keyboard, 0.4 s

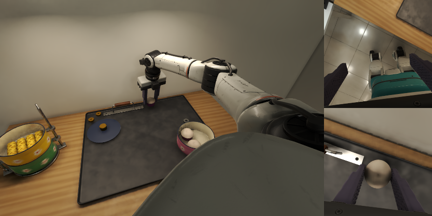R -63 501 679, -11 97 21, 88 0 48, 52. L -250 82 20, 0 100 0, 61 0 79, 128. Base. Head -53 39. Camera 552, 0 63 77, 100 0 0

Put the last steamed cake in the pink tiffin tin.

R> d25 r15 s26 q9
